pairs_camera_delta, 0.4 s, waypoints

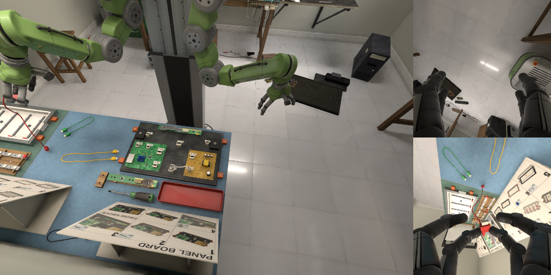R -637 -144 673, -51 55 67, 19 82 -53, 44, tips 18 -30 130, 18 30 131, -18 20 147, -18 -9 143. L 330 -154 925, 22 41 88, -95 31 9, 126, tips 18 74 147, 18 -74 147, -18 -74 147, -18 74 147. Base. Camera 825, 1 -55 -83

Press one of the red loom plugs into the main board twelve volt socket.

R: position x=+11 y=+2 z=+10 rotation rx=-0.3 ry=+0.3 rz=+1.5 grip=-1 index index_x=+0 index_y=-1 index_z=-1 middle middle_x=+0 middle_y=-19 middle_z=-8 ring ring_x=+0 ring_y=+16 ring_z=-8 | L: position x=+0 y=+0 z=+0 | base forward=+0 left=+0 turn_left=+0.0
